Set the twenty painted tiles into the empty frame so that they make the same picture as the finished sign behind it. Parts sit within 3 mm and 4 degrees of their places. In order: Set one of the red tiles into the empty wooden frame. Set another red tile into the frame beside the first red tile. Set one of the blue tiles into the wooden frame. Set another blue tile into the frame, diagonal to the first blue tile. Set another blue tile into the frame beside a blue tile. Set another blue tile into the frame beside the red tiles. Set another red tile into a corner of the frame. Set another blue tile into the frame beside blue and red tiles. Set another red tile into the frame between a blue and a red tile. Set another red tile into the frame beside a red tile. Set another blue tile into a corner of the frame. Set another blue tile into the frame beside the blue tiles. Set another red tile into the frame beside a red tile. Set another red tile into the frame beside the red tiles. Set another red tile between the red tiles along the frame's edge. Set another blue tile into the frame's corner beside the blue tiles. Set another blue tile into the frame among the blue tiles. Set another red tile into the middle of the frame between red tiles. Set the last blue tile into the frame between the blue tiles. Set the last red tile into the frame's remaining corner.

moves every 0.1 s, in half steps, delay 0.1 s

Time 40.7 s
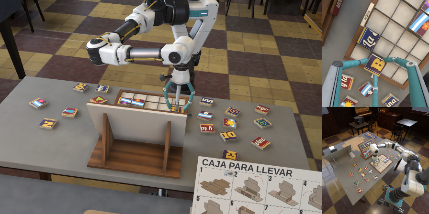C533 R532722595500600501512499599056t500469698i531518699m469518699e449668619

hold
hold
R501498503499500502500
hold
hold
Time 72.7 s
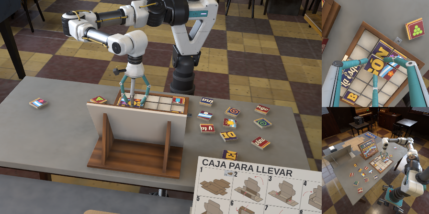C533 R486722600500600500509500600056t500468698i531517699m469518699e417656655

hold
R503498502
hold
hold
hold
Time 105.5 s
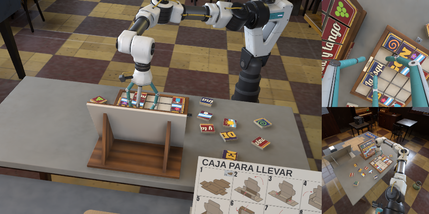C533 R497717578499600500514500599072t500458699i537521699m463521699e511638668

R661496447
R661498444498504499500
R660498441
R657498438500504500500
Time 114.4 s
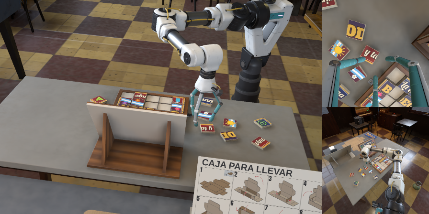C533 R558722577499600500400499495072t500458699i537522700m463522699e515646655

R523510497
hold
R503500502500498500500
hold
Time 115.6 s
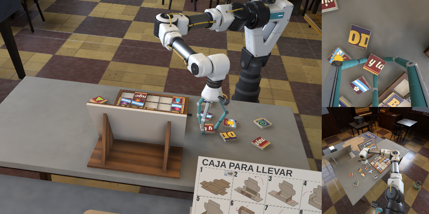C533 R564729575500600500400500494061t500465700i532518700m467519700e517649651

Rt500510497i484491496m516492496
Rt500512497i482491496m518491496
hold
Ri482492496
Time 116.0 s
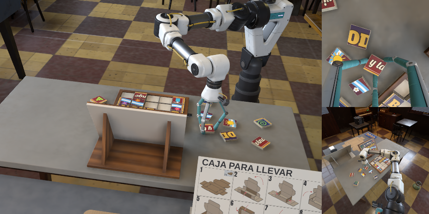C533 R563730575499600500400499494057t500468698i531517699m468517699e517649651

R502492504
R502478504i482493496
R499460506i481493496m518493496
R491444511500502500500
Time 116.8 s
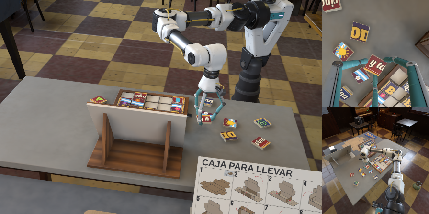C533 R558720580499600500400499496056t500468698i531517699m468517699e515645656

R402484596501510498500t500508499i481494496m519494496
R395492599500510500500
R393496603500510500500
R394496601500510500500e493450622
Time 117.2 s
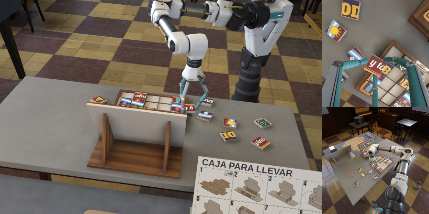C533 R542717595500600500400500501056t500469698i531518699m469518699e509634675

R394496601500510500500e499460619
R394500601500510500500e504470615
R394504601502510501500t500507498i480494495m520494496e507476610
R395512599502510501500
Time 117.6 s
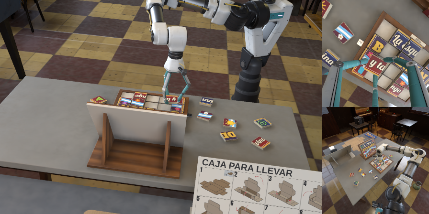C533 R524717611500600500400500507056t500469698i531518699m469518699e509626696

R408518588502508501500
R424522574500508500500
R447518553
R471512532t500506499i480494496m520495496
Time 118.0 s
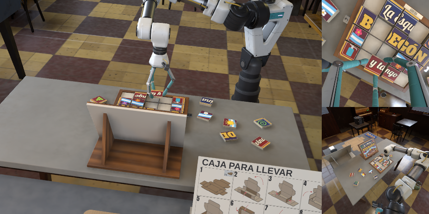C533 R509721625500600500401500512056t500469698i531518699m469518699e511623711

R488506514
R497502505
Rt500505499i480495496
hold
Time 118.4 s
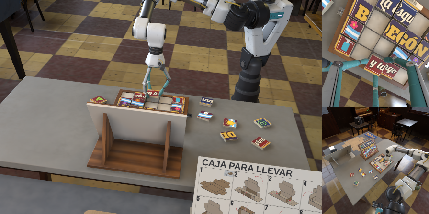C533 R506722628500600500401500512056t500469698i531518699m469519699e511623714

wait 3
R503498499
R504498498i479495496
Rt500504500
hold
R502496501m520495496
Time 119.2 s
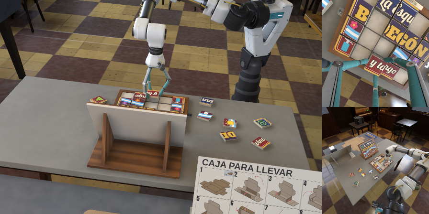C533 R506722628500600500401500512056t500469698i531519699m469519699e511623714

hold
hold
R503510502
R503522502t500503499i484496497m515497497
R505524503t500501500i495499499m505499499
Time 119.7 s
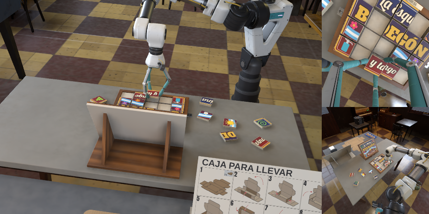C533 R506723628500600500401500512056t500469699i531519699m469519699e511623714

R503516502t500499500i501500500m499500500
Rt500499500i501501500m499501500
R502502501t500498500i501501500m499501500
Rt500497500i501501500m499501500
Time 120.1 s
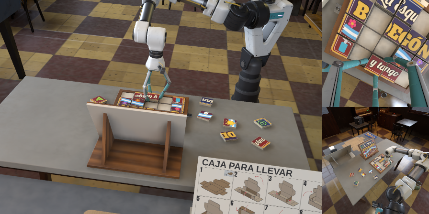C533 R507726628500600500401500512060t500468699i533519699m467519699e511624713

R502498501t500492500i505503500m495503500
Rt500492500i504502500m494503500
Ri502501500
Rt500497501m496502501
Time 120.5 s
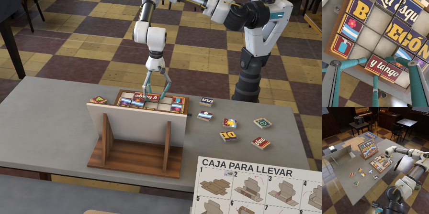C533 R507726628500600500401500512071t500461699i537522699m463522699e511624713

Rm499500500
R502492501
R504482500m501499500
R517470494500502500500m502499500e498502496
R537460484500506500500m503499500e498500487
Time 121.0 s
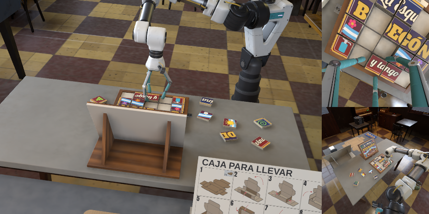C533 R507726628500600500401500512074t500458700i537522699m461523699e511624713

R565458470500510500500
R595460455500514500500
R619468441500518500500
R633480435500520500500
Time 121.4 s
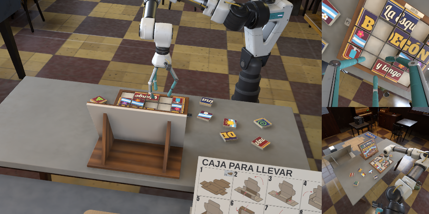C533 R515719623500600500401500517072t500458700i537522699m463522699e511623710

R640492432500522500500e489520397
R641500430500522500500e491532387
R640508432498522499500e495544380
R637518433498522499500
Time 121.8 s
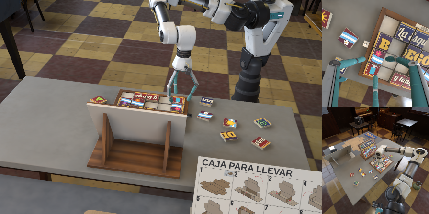C533 R537717612499600500404499529072t500458700i537522699m463522699e509624694

R625526442498520499500
R603532453500516500500
R572528467500510500500
R542520483
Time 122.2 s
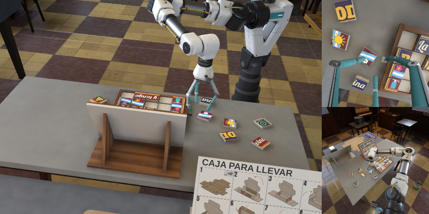C533 R558722601499600500408499539072t500458700i537522699m463522699e510632675

R520508493498504499500
R509502500
hold
hold
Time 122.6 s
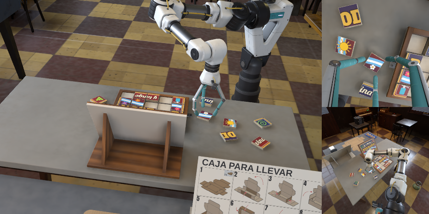C533 R563724599499600500409499542072t500458700i537522699m463522699e511636669

hold
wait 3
R500496504
hold
hold
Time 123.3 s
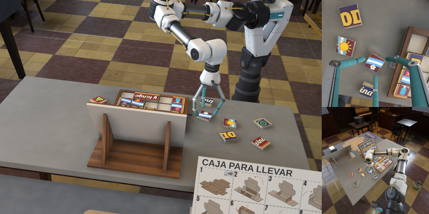C533 R563724599500600500409500542072t500458700i537522699m463522699e511636669

hold
hold
R502516504500502500500
R505532503500506500500t500503500i498498500m502498500
R505536503t500508500i493496500m507496500
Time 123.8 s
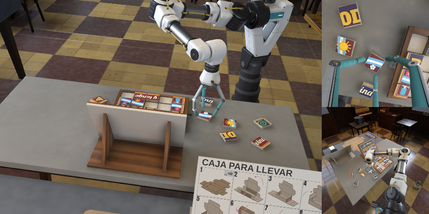C533 R563726599500600500410500543072t500458700i537521699m463522699e511636669

R503526502t500511500i490494500m510494500
R501514503t500504499i494497499m506497499
Rt500506498i489494498m511494498
Rt500511497i482491496m517491496
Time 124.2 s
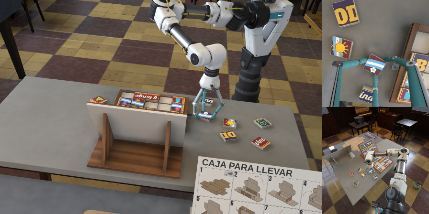C533 R564730599500600500411500545060t500465699i532518699m468518699e511636668

hold
hold
Rm517493497
R502494504
R502480504i483493497
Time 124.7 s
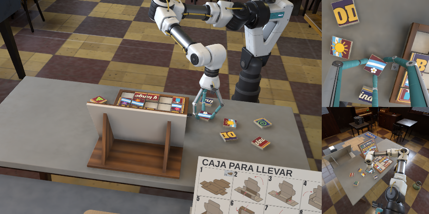C533 R563730599499600500411499545056t500468698i531517699m468517699e511636668

R501460503500504500500
R497444505498510499500i482493496m518493496
R487438506498526499500
R476442509500546500500e494486531
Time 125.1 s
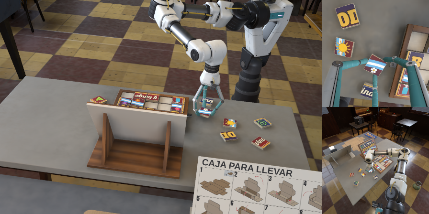C533 R563724599500600500412500548056t500468698i531517699m469517699e511635669

R464454512500568500500e494484535
R455470514500586500500
R449484517500596500500t500507499i481494496m519494496
R445492519500600500500
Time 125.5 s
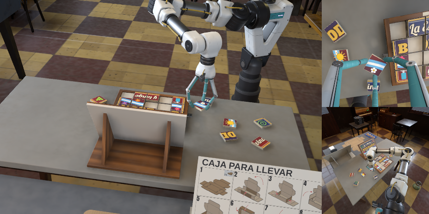C533 R557717601500600500437500578056t500468698i531517699m469517699e510632675

R443496519500602500500
R444496517500604500500e499476538
R444496517500604500500e500480537
R444496517500604500500e501480535
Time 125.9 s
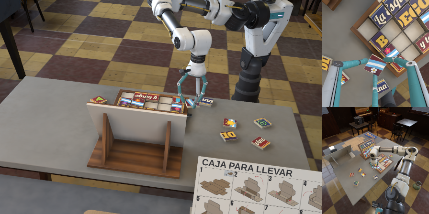C533 R548717604500600500491500600056t500468698i531517699m469517699e510627682

R444496517500602500500e502478533
R443496519499604502500e504476530
R445498519499604502500i480495496m520495496e504476530
R443498519499604502500e504478525
